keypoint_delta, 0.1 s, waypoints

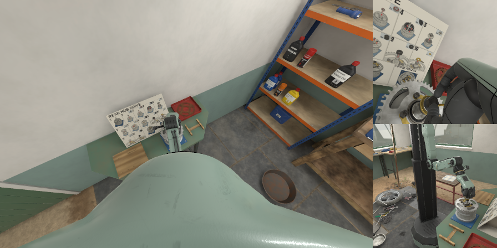R -104 793 477, 0 100 0, -6 0 100, 7, tips 23 37 128, 24 73 131, 8 54 77, -14 51 68. Base. Head -3 58. Camera 992, 0 85 53, 100 0 0

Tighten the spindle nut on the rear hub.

R499502498488500511514500491t500507497i502491495m500500500r500500500 B500500501 E501499
